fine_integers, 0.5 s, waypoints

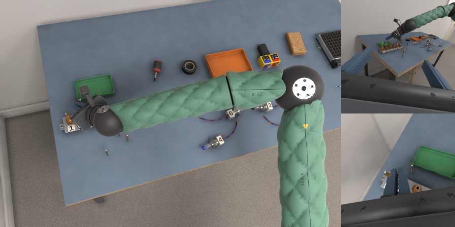R 921 -285 118, 76 -1 -65, -1 -100 0, 4. L 755 178 244, 19 -98 -7, -98 -18 -5, 110. Camera 524 -105 998, 15 -38 -91, -79 -60 12
92123,-28450,11783,28497,-120,13048,392,75494,17791,24449,13805,-12078,13452,11000

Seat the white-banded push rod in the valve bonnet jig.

92096,-28500,9144,28505,-129,13060,0,75463,17730,24486,13810,-12087,13445,11000
